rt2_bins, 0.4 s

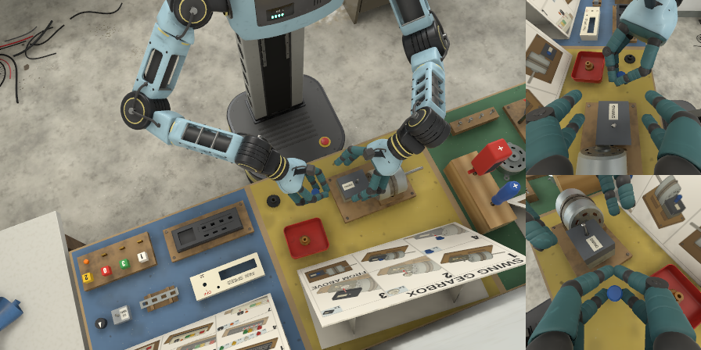R 508 -96 75, 41 58 -70, 82 -57 0, 0, tips 19 -6 131, 19 7 131, -19 16 131, -19 -12 131. L 523 -18 121, 0 -69 -73, -100 1 0, 82, tips 19 49 131, 19 -49 131, -19 -49 131, -19 49 131. Base. Camera 826 -289 1165, -35 7 -93, 35 93 -7

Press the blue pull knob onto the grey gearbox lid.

0 134 160 178 128 128 115 255 128 128 128 128 128 128 128 128 128 128 128 128 127 188 159 128 128 128 68 128 128 128 128 128 128 128 128 128 128 128 128 128 128 128
